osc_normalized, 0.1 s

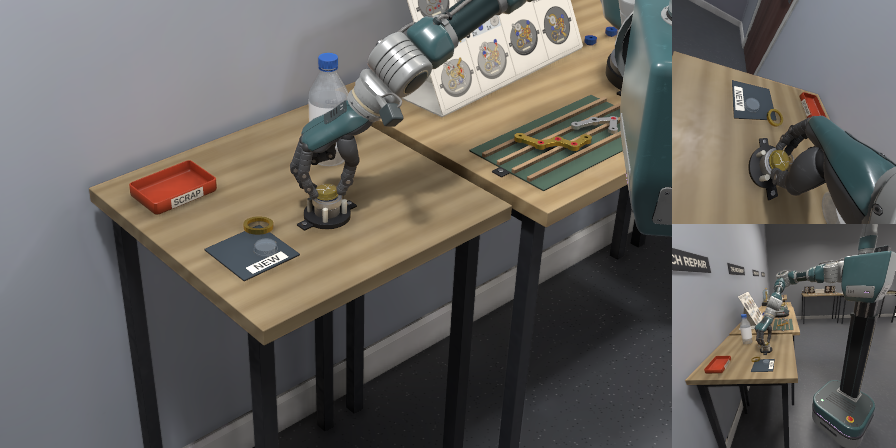R 494 -288 53, 1 0 -100, 98 17 1, 26, tips 15 26 124, 24 67 125, 6 68 125, -9 41 58, -21 41 52. Base. Camera 275 1134 946, 12 -82 -56, -99 -14 -1

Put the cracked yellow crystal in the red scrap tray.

[0.000, 0.000, 0.014, 0.000, 0.000, 0.000, 0.76, 0.000, 0.000, 0.000, 0.000, 0.000, 0.000, 0.000, 0.000, 0.000, 0.000, 0.000, 0.000, 0.000, 0.000, 0.000, 0.000, 0.000, 0.000]
